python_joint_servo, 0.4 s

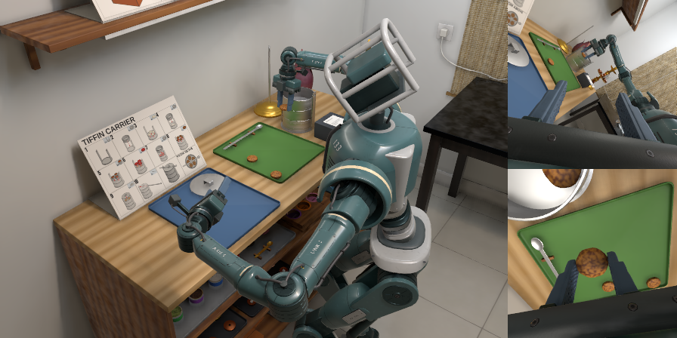R joints 119 82 -112 89 -81 93 123, 415 -500 163, 5 10 -99, -90 44 0, 40. L joints 51 71 -54 102 -12 62 -44, 429 194 246, 3 -100 0, -70 -2 71, 68. Torso joints 326. Base. Camera -11 1172 1050, 26 -78 -57, -95 -30 -3
right.servo_j([2.069, 1.435, -1.952, 1.552, -1.411, 1.624, 2.140])
right.gripper.move(0.040)
left.servo_j([0.882, 1.244, -0.944, 1.772, -0.209, 1.084, -0.773])
left.gripper.move(0.068)
torso.move(0.326)
base.move(0.000, 0.000, 0.000)

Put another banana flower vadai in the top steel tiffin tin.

right.servo_j([2.110, 1.403, -1.918, 1.229, -1.453, 1.688, 2.291])
right.gripper.move(0.039)
left.servo_j([0.880, 1.242, -0.945, 1.770, -0.210, 1.085, -0.775])
torso.move(0.327)
